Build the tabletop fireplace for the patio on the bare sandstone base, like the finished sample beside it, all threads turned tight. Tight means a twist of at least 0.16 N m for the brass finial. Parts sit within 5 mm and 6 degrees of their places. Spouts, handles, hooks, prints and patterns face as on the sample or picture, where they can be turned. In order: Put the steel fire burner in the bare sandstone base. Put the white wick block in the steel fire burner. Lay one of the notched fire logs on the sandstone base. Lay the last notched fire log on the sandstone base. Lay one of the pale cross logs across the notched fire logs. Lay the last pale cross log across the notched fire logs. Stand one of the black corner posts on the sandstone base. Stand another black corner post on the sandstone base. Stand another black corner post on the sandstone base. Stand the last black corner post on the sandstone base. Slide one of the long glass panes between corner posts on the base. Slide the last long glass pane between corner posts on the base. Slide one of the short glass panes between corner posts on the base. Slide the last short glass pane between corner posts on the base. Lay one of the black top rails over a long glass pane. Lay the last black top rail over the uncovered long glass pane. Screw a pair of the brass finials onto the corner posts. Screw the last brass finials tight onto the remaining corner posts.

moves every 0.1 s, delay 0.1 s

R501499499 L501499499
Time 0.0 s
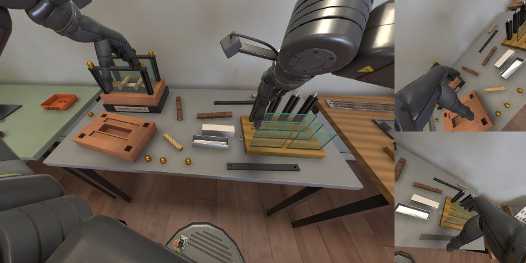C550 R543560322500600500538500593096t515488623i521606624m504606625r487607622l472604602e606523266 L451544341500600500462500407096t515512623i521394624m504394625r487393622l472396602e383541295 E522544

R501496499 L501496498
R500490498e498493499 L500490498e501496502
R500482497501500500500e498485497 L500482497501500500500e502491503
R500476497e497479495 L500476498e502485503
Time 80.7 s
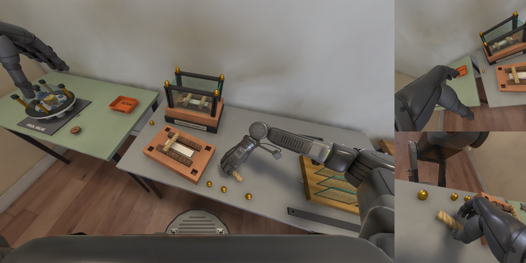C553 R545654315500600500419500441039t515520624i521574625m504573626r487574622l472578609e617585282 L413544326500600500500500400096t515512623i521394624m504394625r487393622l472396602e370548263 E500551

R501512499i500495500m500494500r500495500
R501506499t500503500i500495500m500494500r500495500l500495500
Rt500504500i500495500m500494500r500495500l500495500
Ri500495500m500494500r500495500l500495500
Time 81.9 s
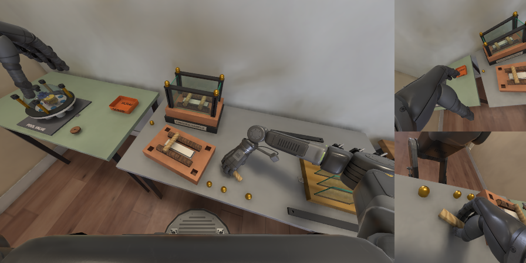C553 R545657315500600500420500441020t516526625i521561626m504560626r487558622l472558609e616586282 L413544326500600500500500400096t515512623i521394624m504394625r487393622l472396602e370548263 E500551

Ri500494498
hold
R500492497500501500500t499515496i500492497
R498478493500503500500
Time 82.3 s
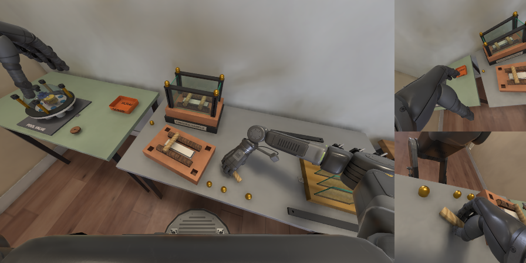C553 R545656314500600500419500441019t517527624i521562626m504560626r488558622l472557609e616586282 L413544326500600500500500400096t515512623i521394624m504394625r487393622l472396602e370548263 E500551

R488465493500509500500e510485498
R472459496500518500500
R459461502500524500500
R451465508500526500500
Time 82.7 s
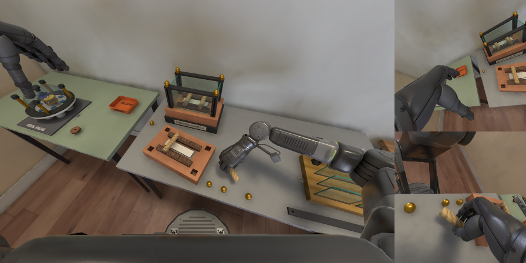C553 R537644313500600500410500456019t517527624i521562625m504560626r488558622l472557609e618582282 L413544326500600500500500400096t515512623i521394624m504394625r487393622l472396602e369548264 E500551

R449470514500527500500
R449475517500527501500
R450481521500527501500
R451488525500527501500
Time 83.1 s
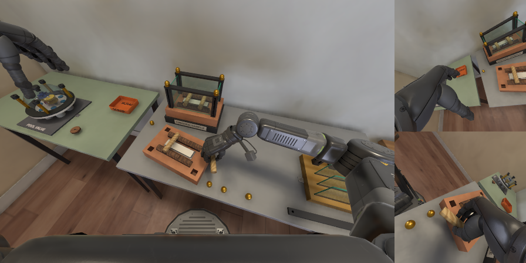C553 R514631320500600500400500497019t517527624i521562625m504560626r488558622l472557609e609582292 L413544326500600500500500400096t515512623i521394624m504394625r487393622l472396602e370548263 E500551

R452495528500527500500e462506526
R454501529500526500500
R461507525500522500500
R468513518500517501500
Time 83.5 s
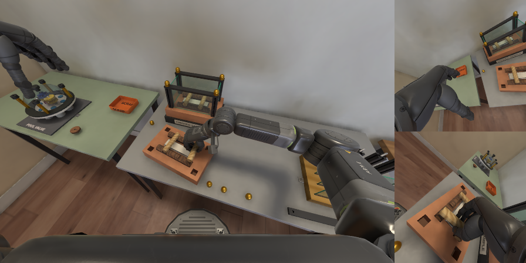C553 R496631330500600500404500528019t517527624i521562625m504560626r488558622l472557609e596584300 L413544326500600500500500400096t515512623i521394624m504394625r487393622l472396602e370548263 E500551

R481513509501511500500t498515496i499493498m501494497r500496498
R493508503501505500500
hold
hold
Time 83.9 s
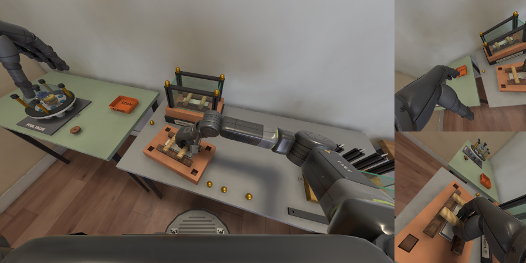C553 R489635334500600500409500541019t517527624i520562625m505560625r487557622l472557609e587589303 L413544326500600500500500400096t515512623i521394624m504394625r487393622l472396602e370548264 E500551

hold
hold
Rt497515496r501498499
R501499498
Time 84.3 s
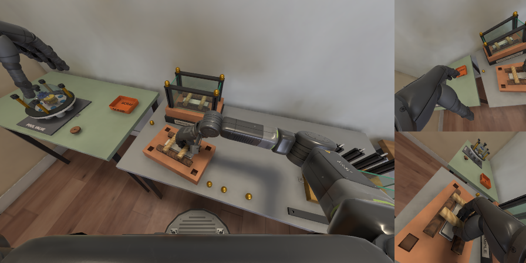C553 R489635334500600500409500541019t517527624i520562625m505560625r487557622l472557609e587589302 L413544326500600500500500400096t515512623i521394624m504394625r487393622l472396602e370548264 E500551

hold
hold
hold
R502501499500499500500
R502503499500498500500
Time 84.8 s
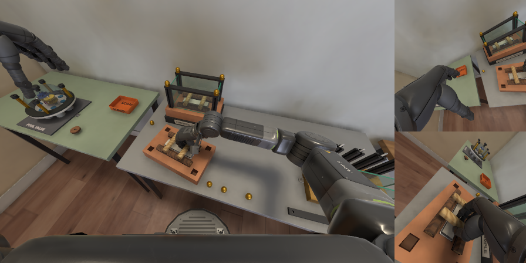C553 R489635334500600500409500540019t516527624i520562625m505560625r488558622l472557609e587589302 L413544326500600500500500400096t515512623i521394624m504394625r487393622l472396602e370548264 E500551

R502505499500498500500
R501505499
R501505499
R501504499
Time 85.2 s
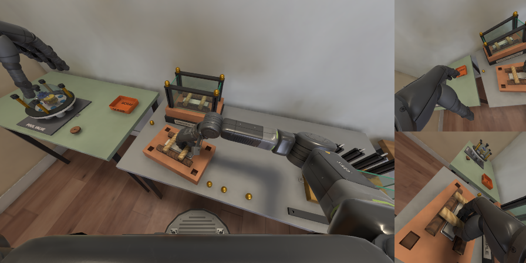C553 R490638334500600500408500538019t516527624i520562625m505560625r488558622l472557609e587590302 L413544326500600500500500400096t515512623i521394624m504394625r487393622l472396602e370548264 E500551

R501504499
R501503499
hold
hold
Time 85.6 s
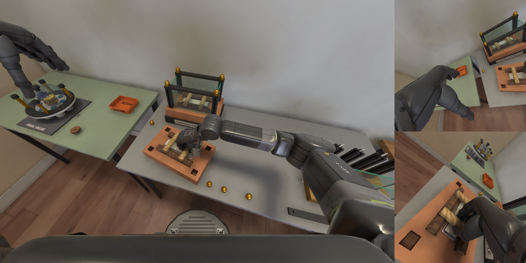C553 R490640334500600500408500538019t516527624i520562625m505560625r488558622l472557609e587591301 L413544326500600500500500400096t515512623i521394624m504394625r487393622l472396602e370548264 E500551

hold
Rt498507498i500497499m500497499r500499499
Rt501500500i500499500m500499500r500499500
Rt500499500i500501500m500501500r500501500l500501500
Rt500499500i500502500m500502500r500502500l500502500
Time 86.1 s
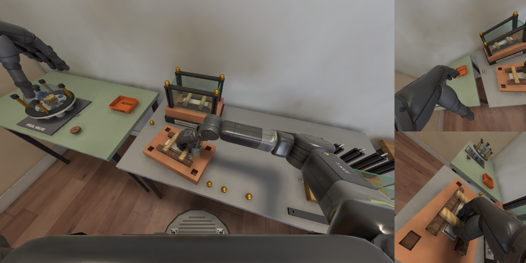C553 R490640334500600500408500538021t516526624i520562625m505560626r488558622l472557609e587591301 L413544326500600500500500400096t515512623i521394624m504394625r487393622l472396602e370548264 E500551

R501497499t500499500i500503500m500503500r500503500l500503500
R501494499t500498500i500503500m500503500r500503500l500504500
R501491500t499493500i500508500m500511500r500510500l499512500
R501489500t499489500i500513500m500515500r500516500l500516501
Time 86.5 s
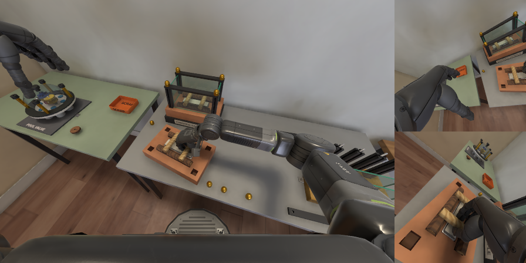C553 R490638334500600500408500538026t516524625i520566625m505564626r488562622l472561609e587590302 L413544326500600500500500400096t515512623i521394624m504394625r487393622l472396602e370548264 E500551

R501485500t499488500i500515500m500516500r500519500l500521500
R503481499500501500500t500493500r500512500
R513478498500504500500r500507500l501508499
R527477496500507500500
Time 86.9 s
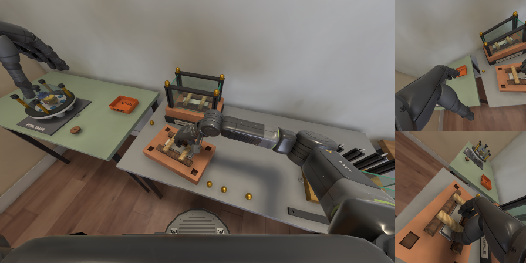C553 R490632334500600500408500539054t515512625i520581625m504581626r488580622l472583609e589587302 L413544326500600500500500400096t515512623i521394624m504394625r487393622l472396602e370548263 E500551

R543478492500510500500
R555480488500511500500e547485478
R563483485500512500500
R566483484500512500500
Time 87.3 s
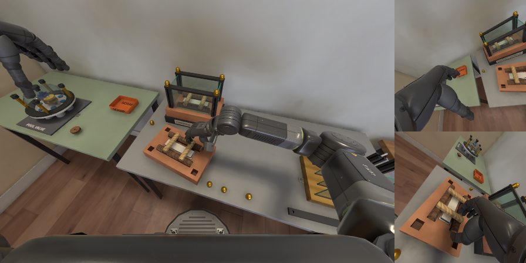C553 R509624330500600501415499552055t515512625i520582625m504581626r488582622l473584609e608582293 L413544326500600500500500400096t515512623i521394624m504394625r487393622l472396602e370548263 E500551

R566486483499512500500
R567486484499512500500
R568488484499512500500
R567488484500512500500
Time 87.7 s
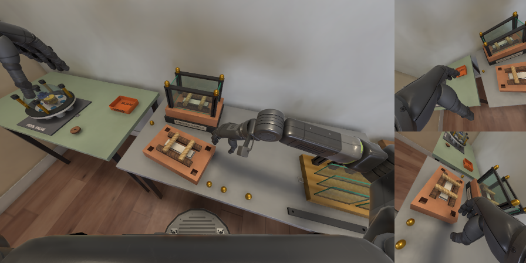C553 R532618325499600501424499565055t515512625i520582625m504581626r488582622l473584609e624575278 L413544326500600500500500400096t515512623i521394624m504394625r487393622l472396602e369548263 E500551

R567489485500512499500
R569488487499512499500
R569488489499512500500
R567489490500513500500
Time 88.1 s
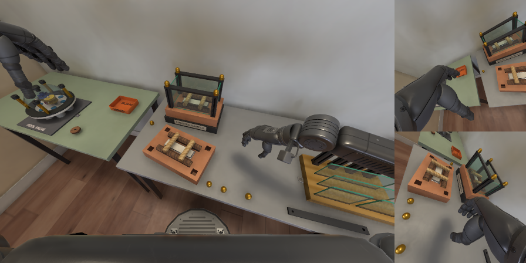C553 R564613318500600501438499578055t515512625i520582625m504581626r488582622l473584609e639555245 L413544326500600500500500400096t515512623i521394624m504394625r487393622l472396602e369548264 E500551

R568489492500514500500
R569489493499514500500e496467451
R568490495499514500500e494475458
R569490496500515499500e492481466
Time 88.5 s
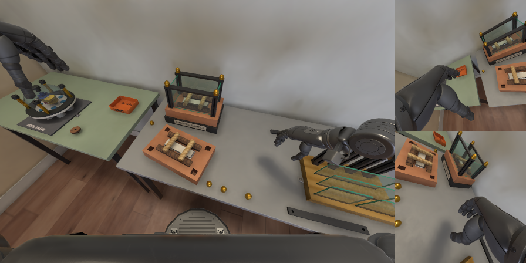C553 R589609315499600501452499588055t515512625i520582625m504581626r488582622l473584609e639542229 L413544326500600500500500400096t515512623i521394624m504394625r487393622l472396602e369548264 E500551

R569490498500515499500e493485473
R569491498499515500500
R569490500499515500500
R568491501500516499500
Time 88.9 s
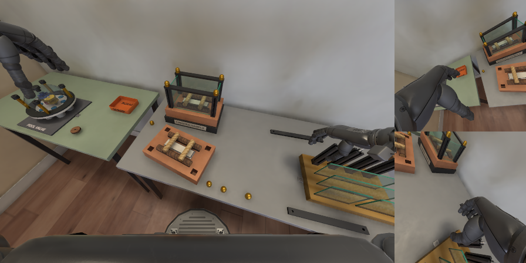C553 R617605313500600501472499596055t515512625i520582625m504581626r488582622l473584609e636536217 L413544326500600500500500400096t515512623i521394624m504394625r487393622l472396602e369548264 E500551

R568492501500516499500
R568494501500516500500
R569496502500517500500
R567500502500517499500
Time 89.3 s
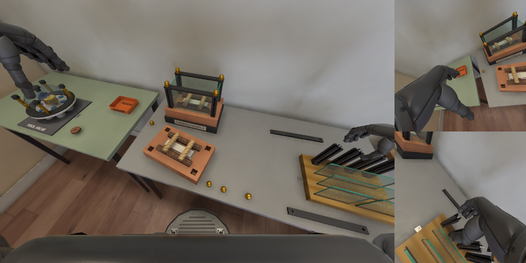C553 R650602313499600501498499600055t515512625i520582625m504581626r488582622l473584609e636537216 L413544326500600500500500400096t515512623i521394624m504394625r487393622l472396602e369548264 E500551

R563505501499516499500
R556511502499515499500
R542516502500512499500
R527518502500509499500
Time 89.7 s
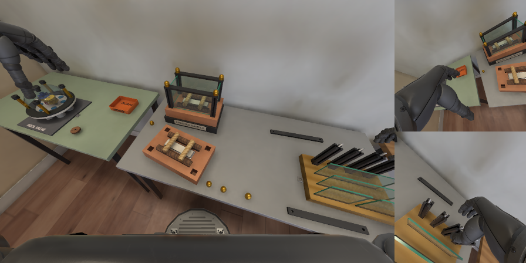C553 R672604313499600500518500598055t515512625i520582625m504581626r488582622l473584609e638540221 L413544326500600500500500400096t515512623i521394624m504394625r487393622l472396602e369548264 E500551

R513513501500505499500
hold
hold
hold
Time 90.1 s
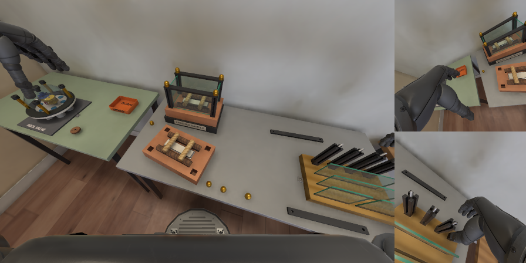C553 R680610313500600500526500597055t515512625i520582625m504581626r488582622l473584609e638542225 L413544326500600500500500400096t515512623i521394624m504394625r487393622l472396602e369548264 E500551

hold
hold
R498499502
hold
hold
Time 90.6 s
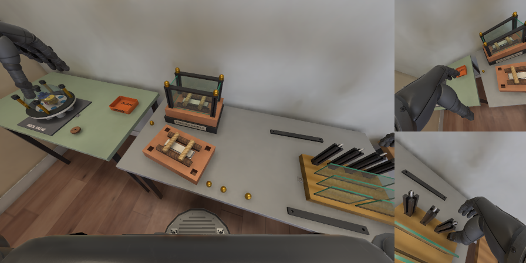C553 R680609314500600500526500597055t515512625i520582625m504581626r488582622l473584609e638542225 L413544326500600500500500400096t515512623i521394624m504394625r487393622l472396602e369548264 E500551

hold
R499507501t500506500i501496500m500495500r500496500l500495500
R499517502t500507500i501495500r500495500l500494500
R499524502m500494500r500495500
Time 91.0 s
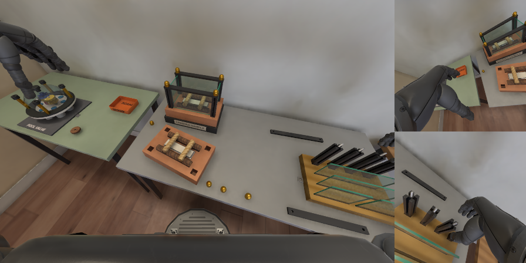C553 R680612314500600500526500597050t516514625i521580625m504579626r488581622l473581609e639543226 L413544326500600500500500400096t515512623i521394624m504394625r487393622l472396602e369548264 E500551

R499525501t499505500i500495500m500494500r500495500l500494500
R499522501t499504500i500495500m500494500r500495500l500494500
R499517501t500504500i500495500m499494500r500494500l500494500
R499509501t500505500i500495500m499494500r500494500l500495500
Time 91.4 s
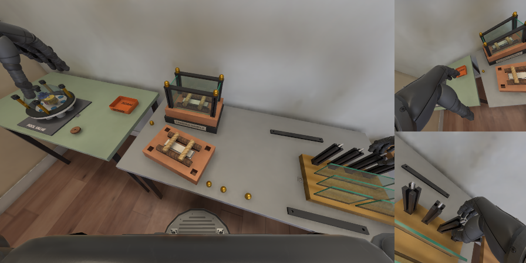C553 R680622314500600500526500597037t515520625i521574625m504572626r488574622l472574609e639545228 L413544326500600500500500400096t515512623i521394624m504394625r487393622l472396602e369548264 E500551

Rt500505500i500495500m500494500r500494500l500495500
Rt500505500i500495500m500494500r500494500l500495500
Rt500505500i500495500m500494500r500494500l500495500
Rt500506500i500495500m500494500r500494500l500495500
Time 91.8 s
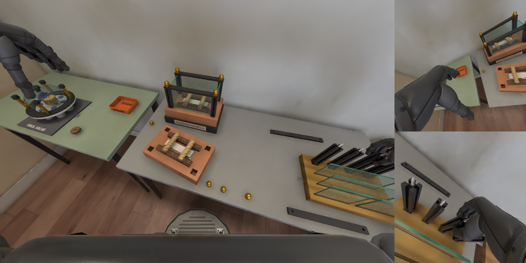C553 R680623314500600500526500597026t515526625i521568625m504565626r488567622l472568609e639545229 L413544326500600500500500400096t515512623i521394624m504394625r487393622l472396602e369548264 E500551

Rt500501499i500495500m500498499r500494500l500495500
Ri500497500r500494500l500495500
Rt501511497i499496499m500496498l500495500
Rt502521494i499493497m500494498
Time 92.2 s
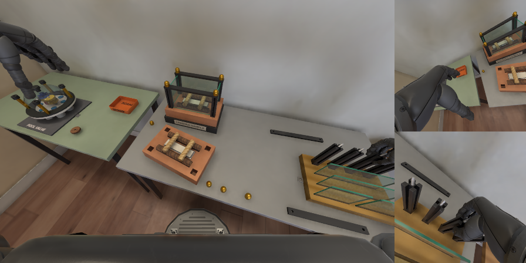C553 R680623314500600500526500597023t515525625i521564626m504563626r488560622l472562609e639545229 L413544326500600500500500400096t515512623i521394624m504394625r487393622l472396602e369548264 E500551

Rt502527492i499489496m501492497
Rt502524492
Ri500487496m501491497
Rt501522493
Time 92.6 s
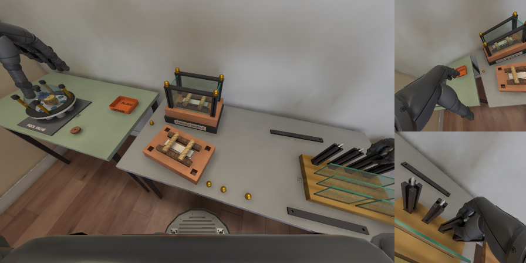C553 R680623314500600500526500597020t516529624i521565625m504563626r488558622l472559609e639545229 L413544326500600500500500400096t515512623i521394624m504394625r487393622l472396602e369548264 E500551

hold
hold
R499482500
R499464500
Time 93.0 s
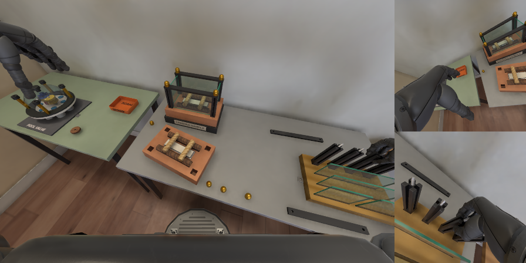C553 R679623314500600500526500597020t515529624i521565625m504563626r488558622l472559609e639544228 L413544326500600500500500400096t515512623i521394624m504394625r487393622l472396602e369548264 E500551

R500447500501497500500
R499439500501492500500
R497432501501489500500
R493431501501488501500
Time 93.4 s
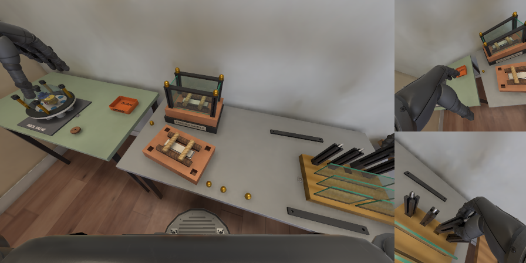C553 R680605314500600501521499598020t515529624i521565625m504563626r488558622l472559609e638542224 L413544326500600500500500400096t515512623i521394624m504394625r487393622l472396602e369548264 E500551

R485432502501487501500e500503500
R477435504502486500500
R464442506502485500500
R453452507502484501500
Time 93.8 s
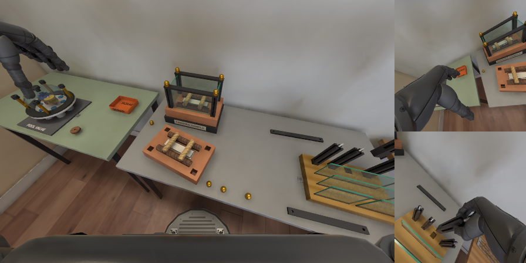C553 R674577315499600503503497600020t515529624i521565625m504563626r488558622l472559609e638542223 L413543326500600500500500400096t515512623i521394624m504394625r487393622l472396602e369548264 E500551

R443466508501485501500
R436479509501486500500
R432494510502487500500
R432504510502489500500
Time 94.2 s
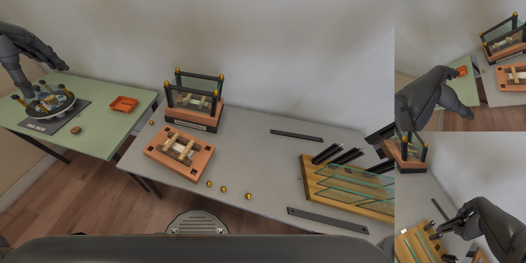C553 R652562318499600505481495598020t515529624i521565625m504563626r488558622l472559609e638541224 L413543326500600500500500400096t515512623i521394624m504394625r487393622l472396602e369548264 E500551

R431510509501490501500
R432511509501490501500
R431512509502490501500
R432511509502491500500
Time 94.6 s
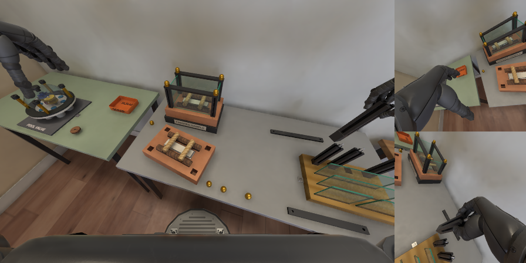C553 R621566322498600507465492593020t515529624i521565625m504563626r488558622l472559609e638541224 L413543326500600500500500400096t515512623i521394624m504394625r487393622l472396602e369548264 E500551

R432510508501491500500
R432509507501491501500
R432508507502491501500
R431507506502491500500
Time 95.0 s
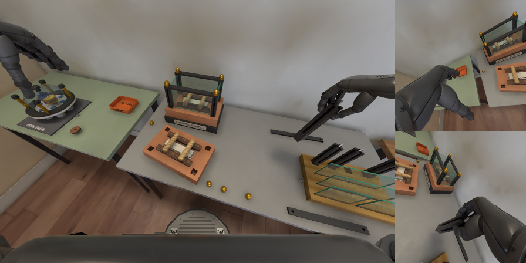C553 R593570325497600509453491588020t515529624i521565625m504563626r488558622l472559609e640546235 L413544326500600500500500400096t515512623i521394624m504394625r487393622l472396602e369548264 E500551

R431506506501491500500
R431506506501491500500e491523561
R432506506502491500500
R432505505502491500500
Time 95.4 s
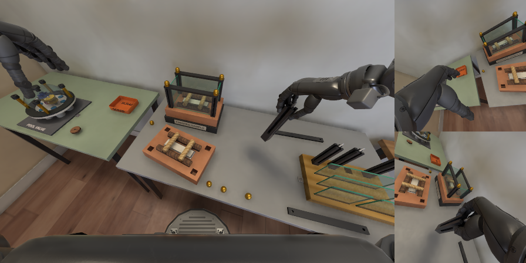C553 R568573327496599510443490582020t515529624i521565625m504563626r488558622l472559609e638554253 L413544326500600500500500400096t515512623i521394624m504394625r487393622l472396602e369548264 E500551

R432505504501492500500
R432504503501492499500t502521493m500490496
R431503503502491499500
R431503503502491500500
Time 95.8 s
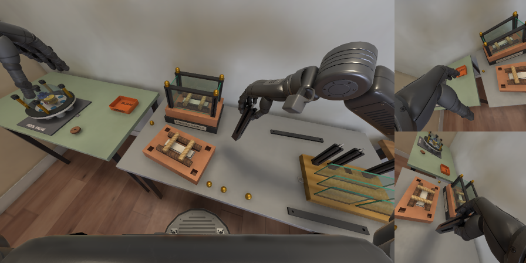C553 R540576329496599511434489574020t515529624i521565625m504563626r488558622l472559609e626562281 L413544326500600500500500400096t515512623i521394624m504394625r487393622l472396602e369548263 E500551

R431503503502492500500e447502551
R432503502502492500500
R433503502502492500500
R432505502502491500500
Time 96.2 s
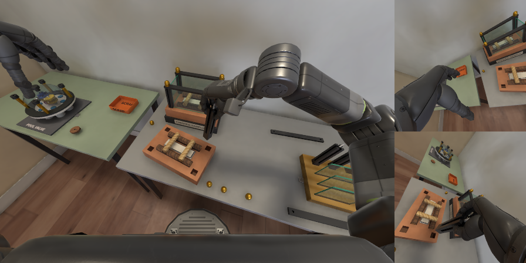C553 R507577331495599513424488564020t516529624i521565625m504563626r488558622l472559609e598563306 L413544326500600500500500400096t515512623i521394624m504394625r487393622l472396602e370548263 E500551

R433507502502491500500
R434509502502492500500
R435513503502492500500
R435516503502492500500
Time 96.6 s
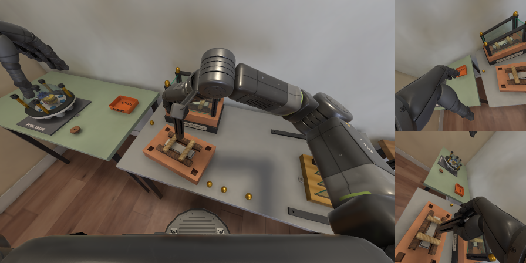C553 R479581332495599515417488554020t516529624i521565625m504563626r488558622l472559609e573564315 L413544326500600500500500400096t515512623i521394624m504394625r487393622l472396602e370548264 E500551

R438522503502492500500e446505504
R441528503502492500500e450507500
R452535503501494500500e461505498
R464540502501495501500e473500498
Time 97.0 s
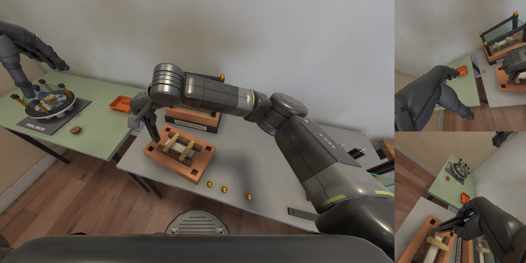C553 R454592333495599516411488544020t516529624i521565625m504563626r488558622l472559609e553567316 L413544326500600500500500400096t515512623i521394624m504394625r487393622l472396602e370548264 E500551

R480538502501497501500e487492500
R493532502e495491501
R500519502e499494501
hold
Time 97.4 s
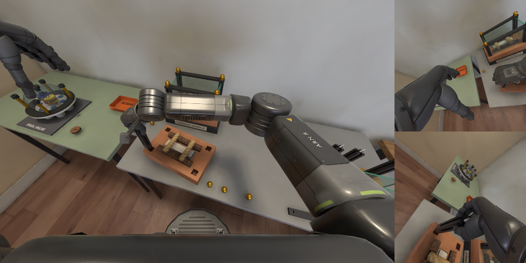C553 R445608334494598516410488541020t516529624i521565625m504563626r488558622l472559609e550564316 L414544326500600500500500400096t515512623i521394624m504394625r487393622l472396602e371548264 E500551

R502499500
hold
Rt500521494
hold
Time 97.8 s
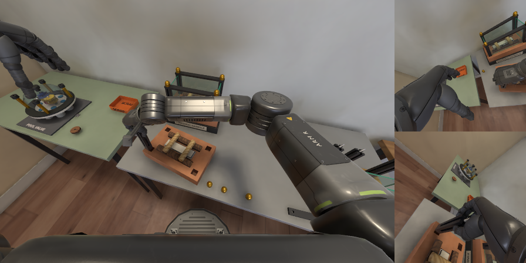C553 R445608335494598516410487541020t516529624i521565625m504563626r488558622l472559609e550564316 L413544326500600500500500400096t515512623i521394624m504394625r487393622l472396602e370548264 E500551

hold
R503498498
hold
R503498498
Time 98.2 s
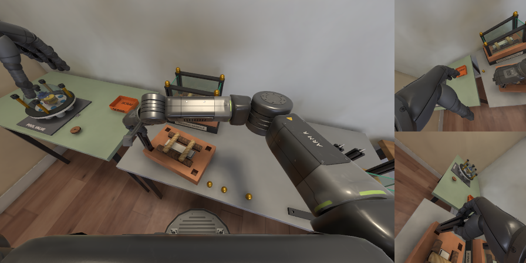C553 R446608334494598516410487541020t515529625i521564625m504563626r488558622l472559609e550564316 L413544326500600500500500400096t515512623i521394624m504394625r487393622l472396602e370548264 E500551

hold
hold
hold
R500500499503498498500
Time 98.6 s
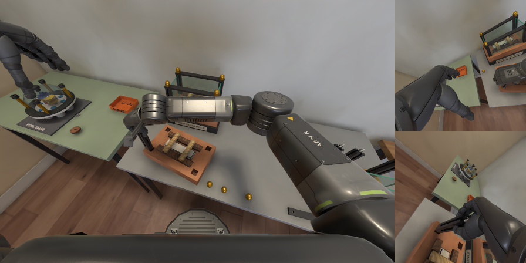C553 R446608334494598516410487541020t515529625i521564625m504563626r488558622l472559609e551564316 L413544326500600500500500400096t515512623i521394624m504394625r487393622l472396602e370548264 E500551

R499501499505497497500
R500502499504498497500
R501503499
R501503498
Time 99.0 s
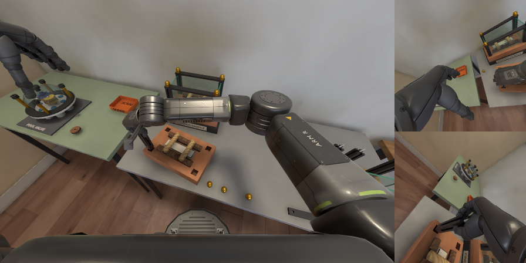C553 R446609335497598521408489538020t515529625i521564625m504563626r488558622l472559609e549563316 L413544326500600500500500400096t515512623i521394624m504394625r487393622l472396602e370548264 E500551

R501503497
R502501496
R502499496
R502498497499499500500
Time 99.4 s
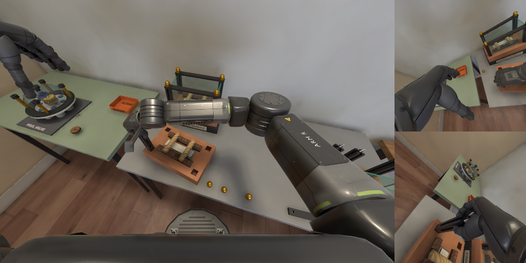C553 R446611334497598521408489538020t515529625i521564625m504563626r488558622l472559609e549564316 L413544326500600500500500400096t515512623i521394624m504394625r487393622l472396602e370548264 E500551

R501499499498499500500
R500499505495500499500
R498500509493500498500
R497500511492500498500
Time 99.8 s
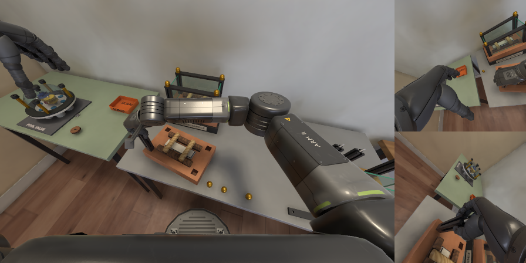C553 R446611335498599516408492538020t515529625i521564625m504563626r488558622l472559609e549564316 L413544326500600500500500400096t515512623i521394624m504394625r487393622l472396602e370548264 E500551

R497501509493500498500
R499503508494500498500
R499505506495500499500t502521493
R500507504
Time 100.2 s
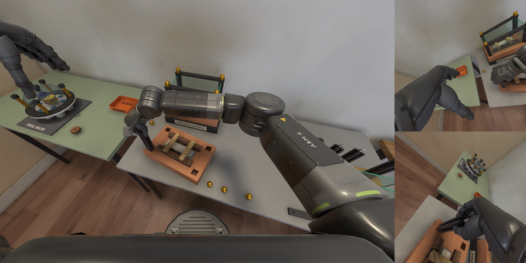C553 R445613338501600506408499539020t515529625i521564625m504563626r488558622l472559609e545564315 L413544326500600500500500400096t515512623i521394624m504394625r487393622l472396602e370548264 E500551

R501508501
R501509499
R501509499e498503499
R501508499e497500500
